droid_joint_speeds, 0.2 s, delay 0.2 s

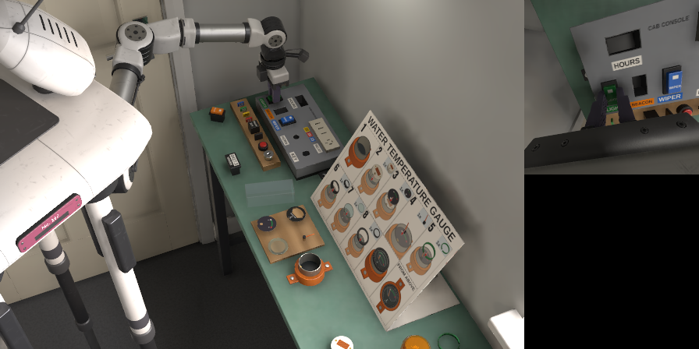R joints -40 100 104 80 78 79 -8, 835 17 65, 1 0 -100, -49 -87 -1, 18. Torso joints 613. Base. Camera -347 -982 1514, 49 44 -76, 64 -77 -3

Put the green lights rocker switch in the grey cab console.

[0.00, -0.01, 0.00, 0.00, 0.00, -0.01, 0.00, 1.00, -0.001, 0.000, 0.000, 0.00]
